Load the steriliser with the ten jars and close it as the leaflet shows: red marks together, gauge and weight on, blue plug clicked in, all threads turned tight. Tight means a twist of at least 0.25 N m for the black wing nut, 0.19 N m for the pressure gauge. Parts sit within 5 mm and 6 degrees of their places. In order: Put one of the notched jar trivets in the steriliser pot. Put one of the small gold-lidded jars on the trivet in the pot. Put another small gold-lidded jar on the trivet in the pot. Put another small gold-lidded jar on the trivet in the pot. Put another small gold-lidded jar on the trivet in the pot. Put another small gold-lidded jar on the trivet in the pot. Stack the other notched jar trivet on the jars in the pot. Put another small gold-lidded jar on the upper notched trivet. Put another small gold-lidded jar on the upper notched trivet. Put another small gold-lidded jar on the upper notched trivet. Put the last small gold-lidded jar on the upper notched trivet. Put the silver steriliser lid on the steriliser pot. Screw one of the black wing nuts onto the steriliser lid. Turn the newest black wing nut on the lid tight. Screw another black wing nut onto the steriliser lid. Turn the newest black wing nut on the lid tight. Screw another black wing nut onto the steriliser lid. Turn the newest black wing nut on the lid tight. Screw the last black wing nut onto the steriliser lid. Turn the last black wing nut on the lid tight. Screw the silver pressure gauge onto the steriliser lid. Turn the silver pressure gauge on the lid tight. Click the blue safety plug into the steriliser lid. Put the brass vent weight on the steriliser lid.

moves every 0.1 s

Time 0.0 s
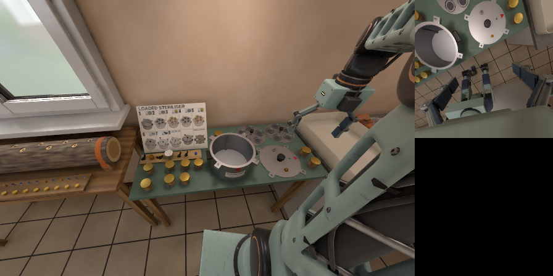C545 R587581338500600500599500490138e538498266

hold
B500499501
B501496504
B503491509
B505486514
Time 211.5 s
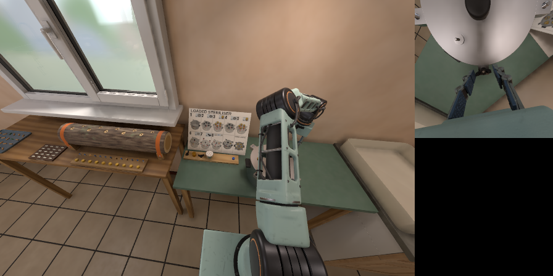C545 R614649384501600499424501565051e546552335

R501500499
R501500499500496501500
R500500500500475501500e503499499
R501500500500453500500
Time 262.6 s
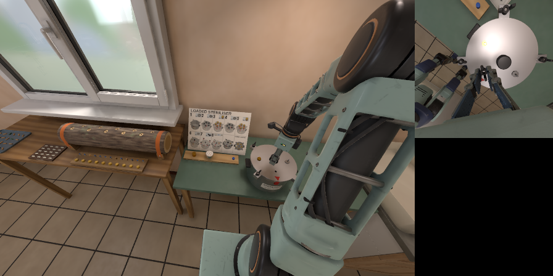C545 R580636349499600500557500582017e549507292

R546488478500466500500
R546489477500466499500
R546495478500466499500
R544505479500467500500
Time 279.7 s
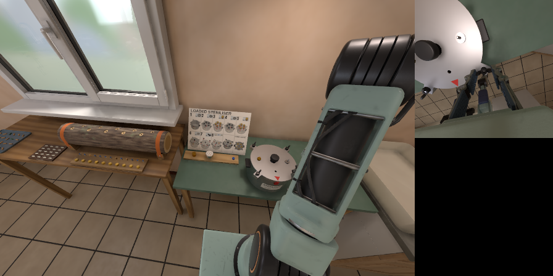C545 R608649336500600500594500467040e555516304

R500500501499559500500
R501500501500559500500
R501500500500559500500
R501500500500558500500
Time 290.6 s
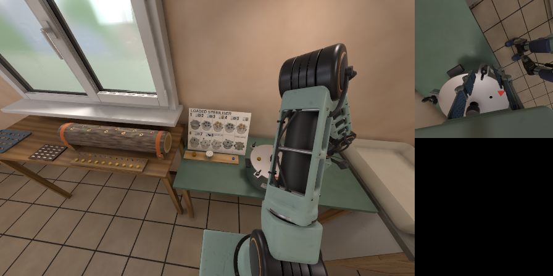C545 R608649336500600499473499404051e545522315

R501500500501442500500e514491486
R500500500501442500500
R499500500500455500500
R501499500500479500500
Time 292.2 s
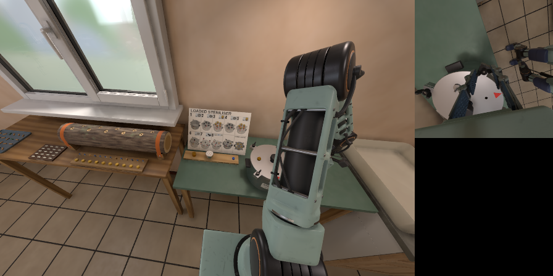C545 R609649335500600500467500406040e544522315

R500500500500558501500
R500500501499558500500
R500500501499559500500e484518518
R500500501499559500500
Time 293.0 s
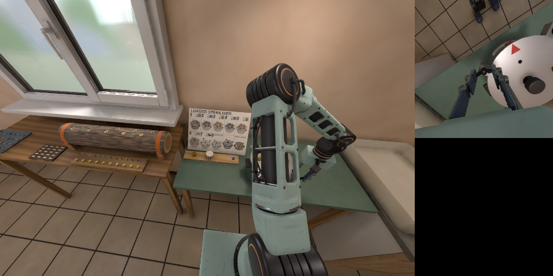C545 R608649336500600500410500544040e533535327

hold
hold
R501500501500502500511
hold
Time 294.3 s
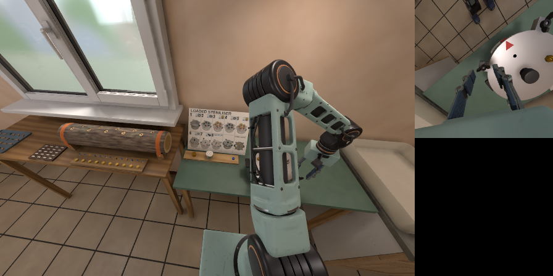C545 R607640336500600500411500546051e529531324

R473473514500473500500
R464489519499464501500e477484483
R459499523499459501500e479488486
R459504524500458500500e483489487
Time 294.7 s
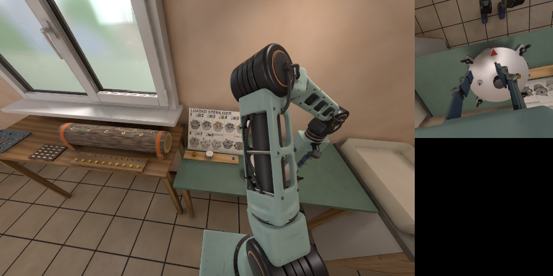C545 R593633344500600500400500497065e520523316

R460506522500458500500e486490487
R460507522500459500500e489492488
R459506523500459501500e491493489
R460506522500460501500e492495491
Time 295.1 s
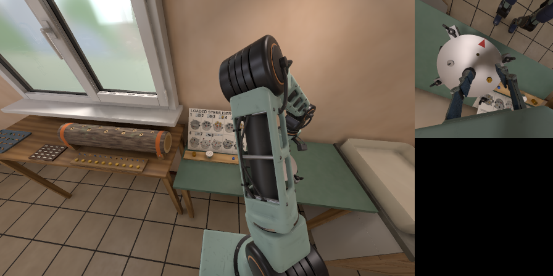C545 R575636354500600499421500438065e514520311

R460506522501459501500e493496493
R459506523501459501500e493497495
R460506522500459500500e494498496
R460506522500459500500e495500498
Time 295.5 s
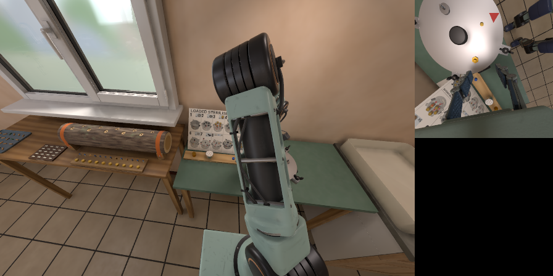C545 R557639364500600499473499404065e511519309

R459506523501459501500
R460506522500460501500
R461506522500460500500
R459507522501459500500
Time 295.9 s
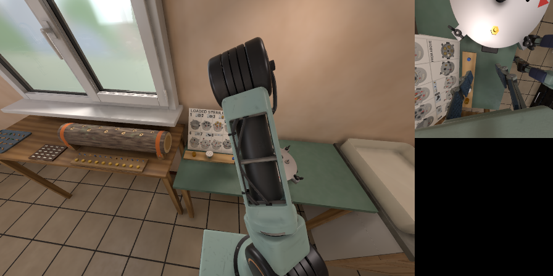C545 R540641374501600499535499406065e509520309

R459507522501459501500
R460506522500459501500
R460506523500459500500
R459508522500459500500e493513511
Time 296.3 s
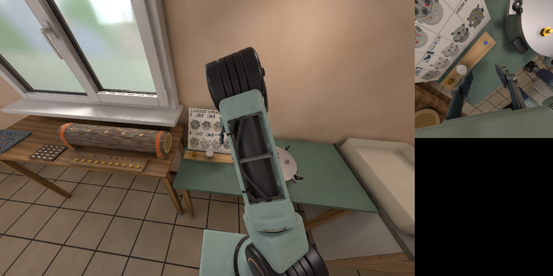C545 R522644383501600499584499446065e507524313

R460513522500459501500e493517513
R461519522501460501500e494520516
R466529519501465501500e494524518
R472537516501471501500
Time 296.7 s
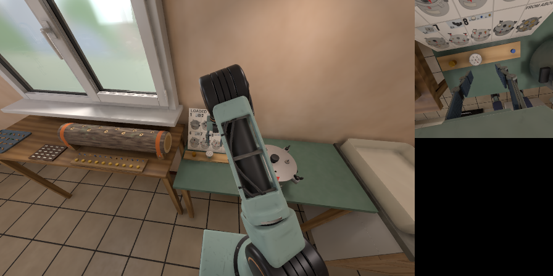C545 R505653392501600499600499502065e503534320

R481543511501480501500
R490542506501490501500
R496533502501496500500
R499521501
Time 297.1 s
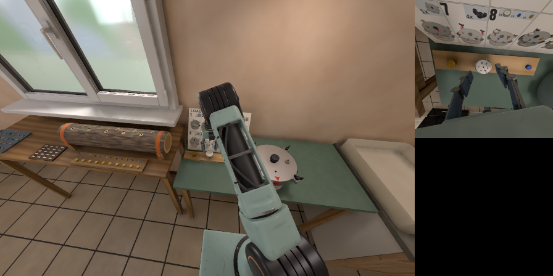C545 R499670396501600499597499523065e502545327

R500510500
hold
R501500499
hold
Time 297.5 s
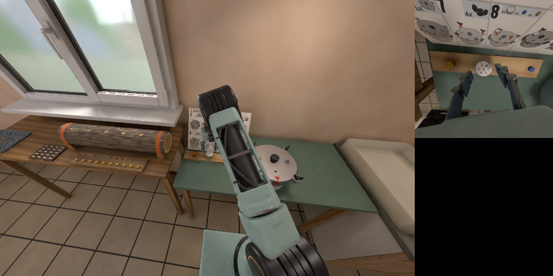C545 R499673396501600500597499523065e502547328

hold
hold
hold
R500506500
R500513500
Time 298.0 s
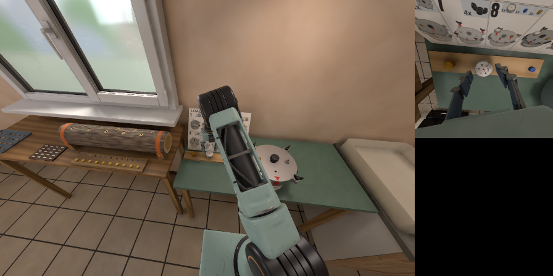C545 R499674396501600500597499523065e501547328

R500516500
R500515500
R499513500
R499510500
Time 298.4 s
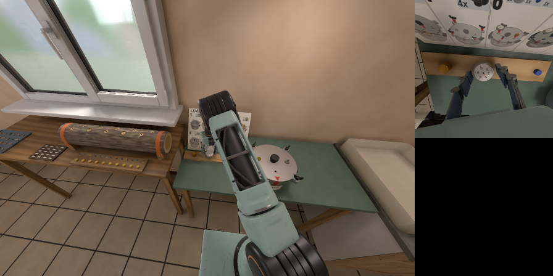C545 R499681396501600500597499523065e501551330

R500506500
hold
hold
R500499500500500500478
hold
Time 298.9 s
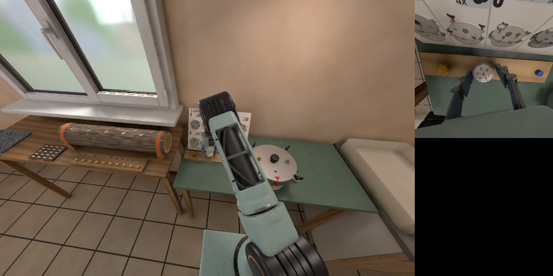C545 R499682396501600500597499523065e501552331

R500500500
hold
hold
hold
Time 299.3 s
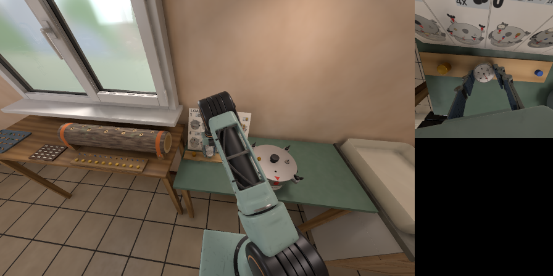C545 R499681396501600500597499523052e501552331

hold
hold
R500490500
R501478499500499500500
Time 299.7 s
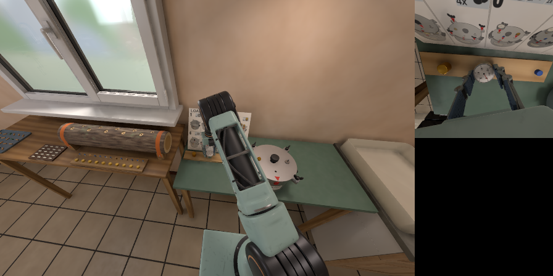C545 R499680395501600500597499523052e501551330

R505465498500495500500
R511457495499489500500
R521457491499479500500
R529463487499471500500
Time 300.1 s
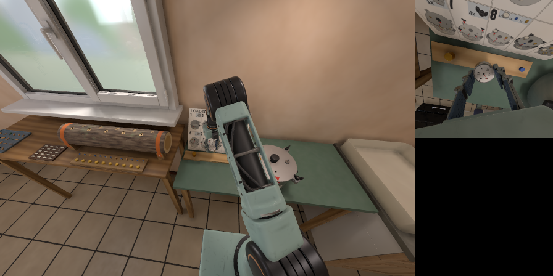C545 R504663393501600500592499540052e507538325

R536471485500465500500e529470486
R539478483500461500500e530474487
R540482482499460500500
R540483483499460500500
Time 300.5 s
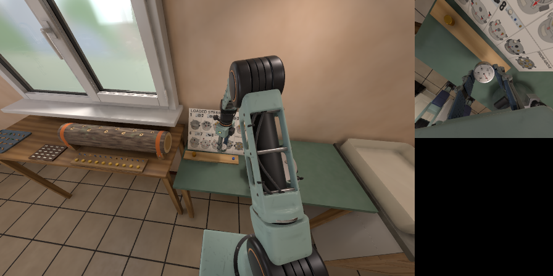C545 R521653386500600500556499583052e520526319

R540484483499460500500
R540484482500460500500
R540485482500460500500
R540484482500460499500
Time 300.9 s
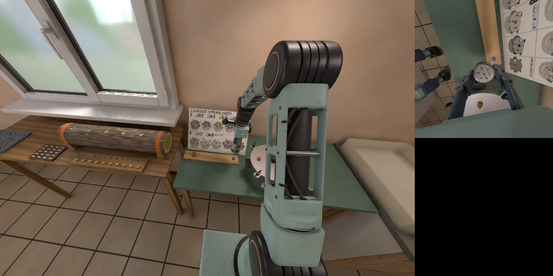C545 R538646378500600500497500600052e535518312

R539484482499460499500
R539484483499460500500
R540484483500460500500
R539486483500461500500e520492481
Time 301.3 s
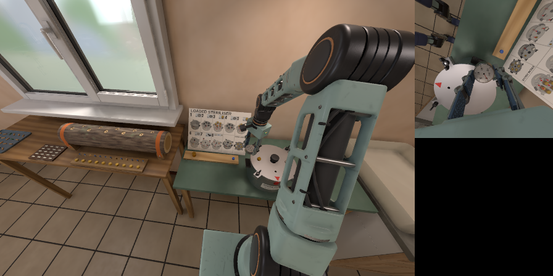C545 R556639370500600500440500580052e547513303

R534491484500465500500
R527498488499473500500
R516506493499483500500
R506512498500493500500
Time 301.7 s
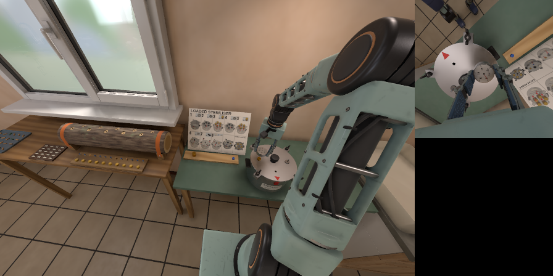C545 R568637365499600499413500549052e554512299

R501509500
hold
hold
hold
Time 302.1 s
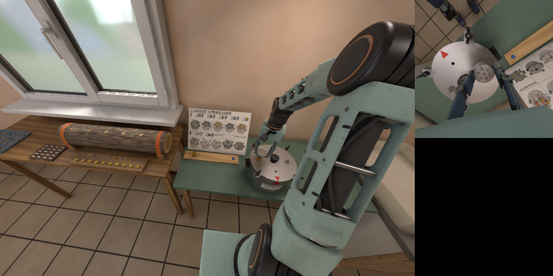C545 R568640365500600500412500548052e555513299

hold
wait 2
R500503500
R500507500
R500508500
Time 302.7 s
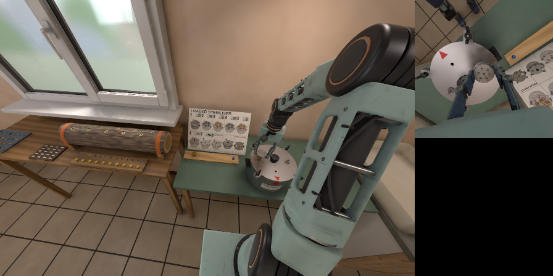C545 R568642365500600500412500548052e555513300

R500506501
hold
hold
hold
R500501500
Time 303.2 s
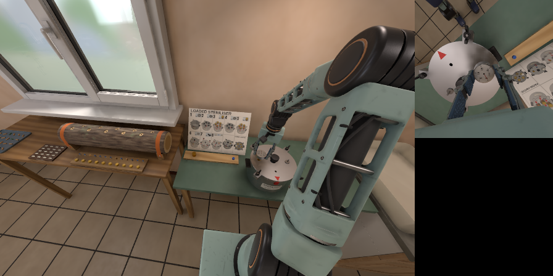C545 R568643365500600500412500548052e555514301

R500503500500504500500
R500503500500524499500
R500501500500545499500
R500501500500555499500
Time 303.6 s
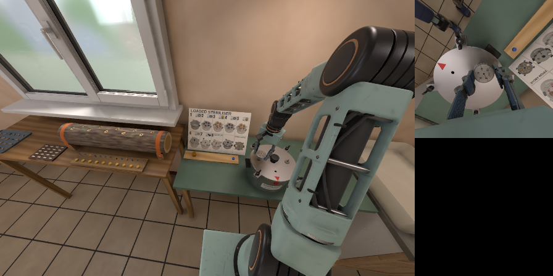C545 R568643365500600500435500576052e553514302

R500501500500556499500
R500501500500556500500
R500501500500556500500e482501507
R500501500500555500500
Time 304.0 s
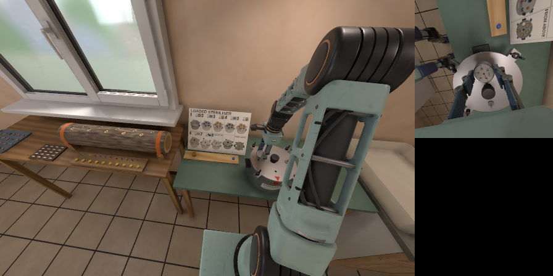C545 R568643365500600500514500599052e546514304

R500500500500556500500
R500500500500557500500
R500500500500556500500
R500500500500555500500
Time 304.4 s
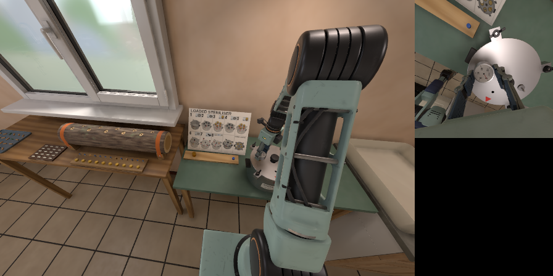C545 R568643365501600500584499554052e539514306

R500500500500556500500
R500500500500556501500e481505508
R499500500500556501500
R499500500500556501500
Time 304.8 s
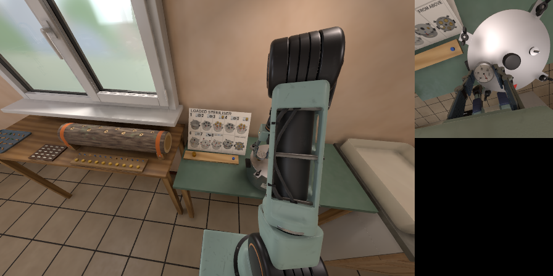C545 R568643365501600500596499472052e531516309

R499500500500556501500
R499500500500556501500
R499500500500556501500
R499500500500555501500
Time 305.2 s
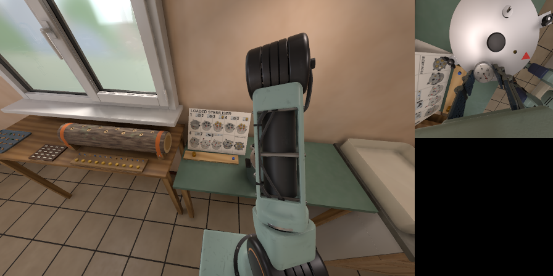C545 R568643365500600499541499409052e524519312

R499500500500555500500
R499500500500556500500e480511508
R499500500500557500500
R499500500500556500500
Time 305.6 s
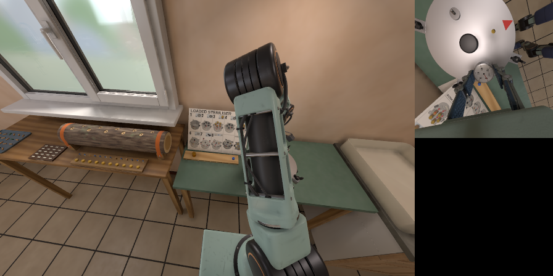C545 R568643365499600499459499409052e516523315

R499500500500556500500
R499500500499556500500
R499500500499556500500e480517509
R499500500499556500500
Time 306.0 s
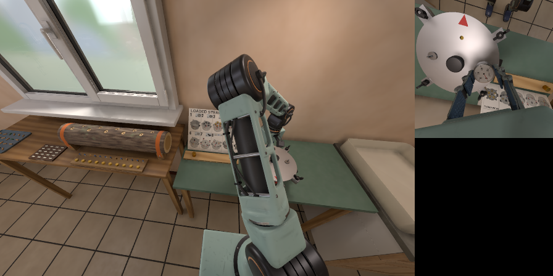C545 R568643365499600500404499472052e508529318

R499500500499555500500
R500500500499556500500
R500500500500552500500
R499500500500532500500
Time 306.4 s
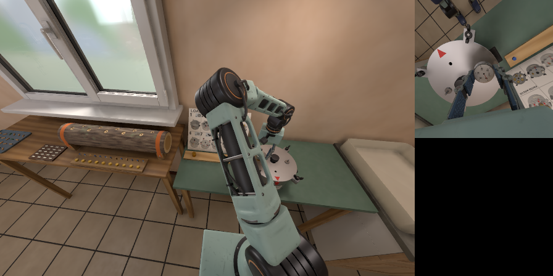C545 R568643365500600500415499552052e502536321

R499500500500511500500
hold
hold
R499500500500500500513
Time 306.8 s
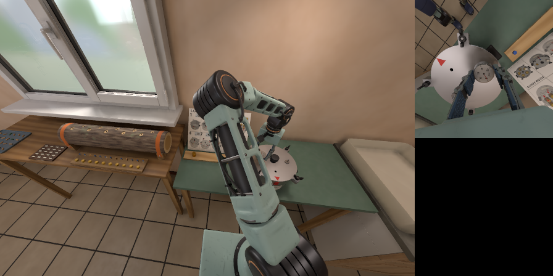C545 R568643365500600500420500561052e501537322

hold
R500500500
hold
R501500500499487500500e502500500
